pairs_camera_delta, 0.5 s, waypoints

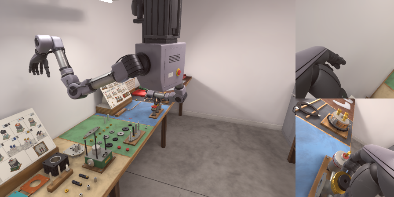R 93 57 1840, -1 94 35, 56 -28 78, 41, tips 14 16 124, 23 73 125, 5 72 125, -12 43 56, -28 40 51. L -646 -152 1122, 0 94 35, 80 21 -56, 96, tips 15 12 123, 26 -105 124, 5 -106 125, -16 -106 122, -40 -102 103. Base. Camera 1618, 0 -94 -35

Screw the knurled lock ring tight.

R: position x=+0 y=-1 z=+0 rotation rx=-0.4 ry=+45.1 rz=+16.2 grip=-15 thumb thumb_x=+4 thumb_y=+17 thumb_z=-2 index index_x=-1 index_y=-7 index_z=-1 middle middle_x=+0 middle_y=-7 middle_z=-2 ring ring_x=+0 ring_y=+0 ring_z=+0 little little_x=+0 little_y=-1 little_z=+1 | L: position x=+0 y=+0 z=+0 rotation rx=+0.0 ry=+0.0 rz=-0.1 | base forward=+0 left=+0 turn_left=+0.0
